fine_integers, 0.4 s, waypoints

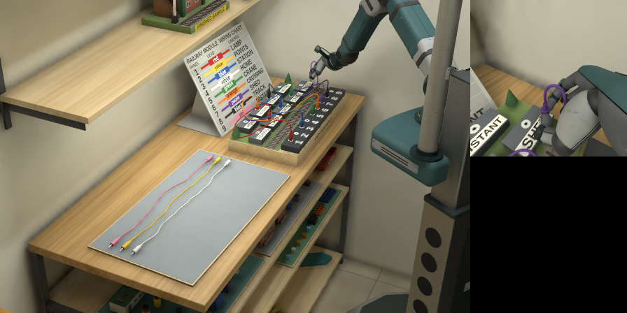R 737 -71 926, 46 41 -79, 67 -75 0, 1, tips 18 34 107, 20 56 109, 7 44 63. Base. Camera -1200 1541 2102, 71 -47 -52, -55 -84 0
73690,-7136,92616,-25882,-9855,-8898,100,1756,3387,10683,1989,5554,10867,652,4420,6330,0,0,0

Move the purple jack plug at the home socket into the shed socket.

75169,-5775,92189,-25693,-10051,-9399,0,1846,4222,10244,2021,4757,10398,650,4422,6321,-2,3,-2
